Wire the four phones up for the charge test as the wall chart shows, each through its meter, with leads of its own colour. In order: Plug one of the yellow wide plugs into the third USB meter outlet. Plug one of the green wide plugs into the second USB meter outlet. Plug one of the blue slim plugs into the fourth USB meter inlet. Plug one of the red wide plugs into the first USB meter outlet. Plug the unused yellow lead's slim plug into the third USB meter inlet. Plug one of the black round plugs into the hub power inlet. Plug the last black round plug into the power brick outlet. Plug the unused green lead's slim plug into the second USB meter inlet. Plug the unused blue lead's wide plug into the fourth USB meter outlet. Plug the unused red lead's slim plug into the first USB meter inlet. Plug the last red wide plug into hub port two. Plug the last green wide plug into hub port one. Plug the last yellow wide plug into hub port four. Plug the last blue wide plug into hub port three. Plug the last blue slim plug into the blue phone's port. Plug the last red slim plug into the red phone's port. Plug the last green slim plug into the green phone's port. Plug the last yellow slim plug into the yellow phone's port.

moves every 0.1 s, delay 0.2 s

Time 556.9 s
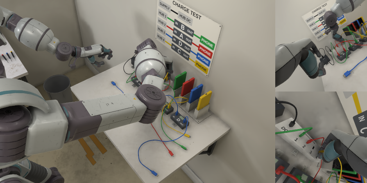C546 R544752517517593467578508562000t523547652i523577656m509556579e511678405 L457736539553582522424557470013t525466633i526418635m508446592e311648536

hold
hold
Rt498492501i500498498m500499516
R500503499t498487501i500501498m500499518
R500502499t498486501i500501498m499501516
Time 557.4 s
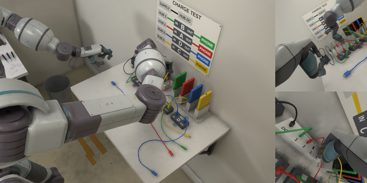C546 R544752517517593467578508562000t523547652i523577656m509555580e511678405 L457736539553582522424557470013t525466633i526418635m508446592e311648536

R500500500t499493501
Rt500500501
R500500500t500503500m500501503
R501495499501501498500t501503500m500501501
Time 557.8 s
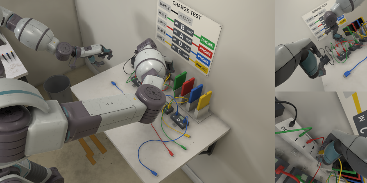C546 R544751517517593466578508562013t521534653i523581654m508555597e511678405 L457736539553582522424557470013t525466633i526418635m508446592e311648536

R502490498503502496500i500497500m500501500
R502487498503503495500m500501497
R501488498502502495500m500500496
R500494499501501497500i500500501
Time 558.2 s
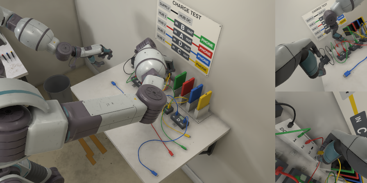C546 R544749517519593468579505561010t521537654i523579654m508556599e512677404 L457736539553582522424557470013t525466633i526418635m508446592e311648536

Rm500499498
Ri500501500m500499498
Rm500499498
R500500500
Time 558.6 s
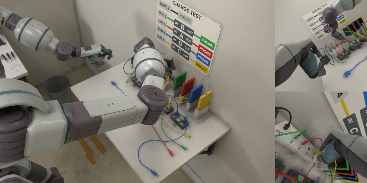C546 R545746516523593470580500560009t521537654i523578655m508556595e513677403 L457736539553582522424557470013t525466633i526418635m508446592e311648536

hold
hold
hold
hold
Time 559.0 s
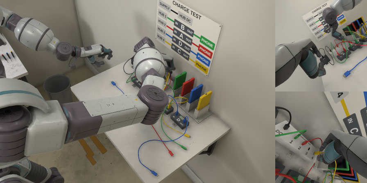C546 R545746516523593469580500560009t521537654i523579655m508555593e513677403 L457736539553582522424557470013t525466633i526418635m508446592e311648536

hold
hold
R500501500
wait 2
R500501500
hold
R501501499
R502500498
R502500497
hold
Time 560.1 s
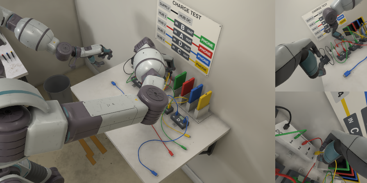C546 R545746516523592469580500560009t521537654i523579655m508555593e513677403 L457736539553582522424557470013t525466633i526418635m508446592e311648536

hold
hold
Rt500505500i502497500
Rt502510499i503492498
Rt502510498
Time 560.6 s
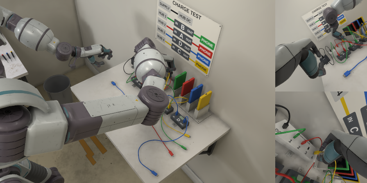C546 R546746515523592469580500560008t522538654i524578655m508555593e513677402 L457736539553582522424557470013t525466633i526418635m508446592e311648536

Rt502511498i502492498
Rt502511497i502492497
Rt502511497
Rt502512496i502492497
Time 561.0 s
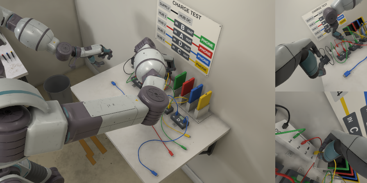C546 R546746515523592469580500559000t523548652i527571653m508555593e513677402 L457736539553582522424557470013t525466633i526418635m508446592e311648536

Rt502512496
R500502500i501492497
R500502500500500500500i501492497
hold
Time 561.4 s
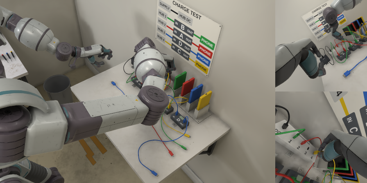C546 R546746515523592470580500559000t524551652i529571653m508555593e513677402 L457736539553582522424557470013t525466633i526418635m508446592e311648536

hold
R498503500
R497504500500501500500
R495504500500505500500
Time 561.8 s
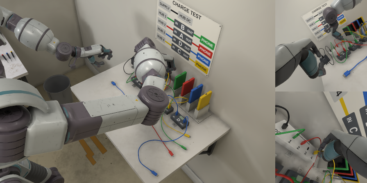C546 R546746516523592470580499559000t524552652i530571653m508555593e513677402 L457736539553582522424557470013t525466633i526418635m508446592e311648536

R495505500500508500500e494500509
R496506500499502500500
R498506499499493501500t502509497i500495499
R498507498499488501500
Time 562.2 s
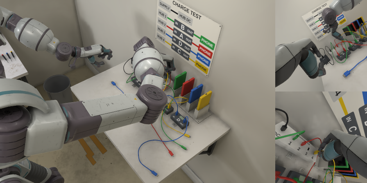C546 R544746516522593469584498554000t524553651i530571653m508555593e512676404 L457736539553582522424557470013t525466633i526418635m508446592e311648536

R499507498499489501500i500495498
R499508498499497501500t502509497
R499509499499505501500
R498510500499506501500
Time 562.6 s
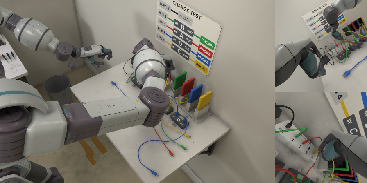C546 R545746516526592472577498564000t524554651i530572653m508555593e515676400 L457736538553582522424557470013t525466633i526418635m508446592e311648536

R498511499499503501500
R499512497
R500511498
hold
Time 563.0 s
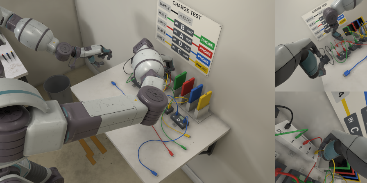C546 R544747516524593470581498559000t524555651i529572652m508555593e513677402 L456736539553582522424557470013t525466633i526418635m508446592e311648536

hold
hold
hold
hold
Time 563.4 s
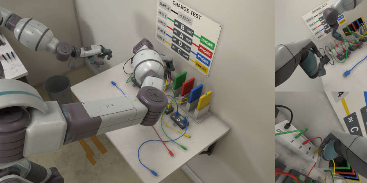C546 R544747516524593471581498559000t524555651i529572652m508555593e513677402 L456736538553582522424557470013t525466633i526418635m508446592e311648536

R500507499t498485502i496502502
R500504499t497475502i492510503
Rt497470502i491516503
R501503499t499484501i493519502
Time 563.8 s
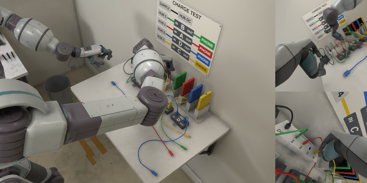C546 R544747516524593471580498559000t523548652i527572653m508555593e513677402 L456736538553582522424557470013t525466633i526418635m508446592e311648536

R501500500t501496500i497509500
Rt501503500i500500499
hold
R499501500i500497499
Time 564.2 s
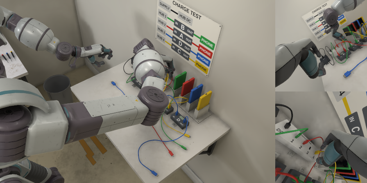C546 R545747516523592470580499559024t521528653i522590656m508555593e513678402 L457736539553582522424557470013t525466633i526418635m508446592e311648536

Ri500498500
R500499501i500499500
R498493502
R495484505
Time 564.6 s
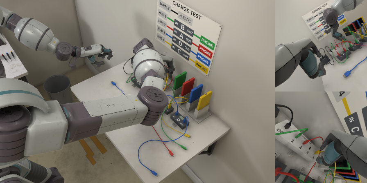C546 R544747516523592470580499559020t522530653i522587655m508555593e513677402 L457736539553582522424557470013t525466633i526418635m508446592e311648536

R490472508e502485508
R484464510e503482508
R476462503502500502500e507486499
R468470491504500504500e511496487
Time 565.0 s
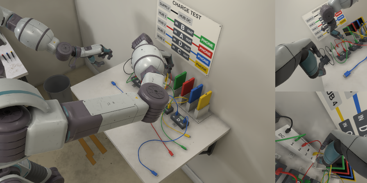C546 R542739518523592470580499559020t522530653i522587655m508555593e513675404 L457736539553582522424557470013t525466633i526418635m508446592e311648536

R464481477507500505500e515506472
R462492468508500507500e515514462
R461500462509501508500e513520458
R460501462509501508500e511521458
